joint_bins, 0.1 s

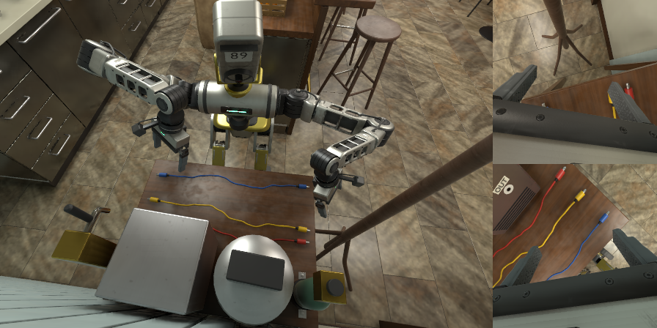R joints 154 36 -117 113 -56 96 -79, 349 -183 240, 20 -24 -95, -62 -78 7, 110. L joints 102 66 -83 117 -99 115 -74, 397 353 119, 13 38 -92, 87 -48 -7, 110. Torso joints 257. Base. Camera 711 83 838, -51 -3 -86, -9 100 1

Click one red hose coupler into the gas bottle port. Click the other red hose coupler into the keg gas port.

126 130 126 130 124 126 128 255 127 125 128 126 128 128 130 255 128 128 128 128
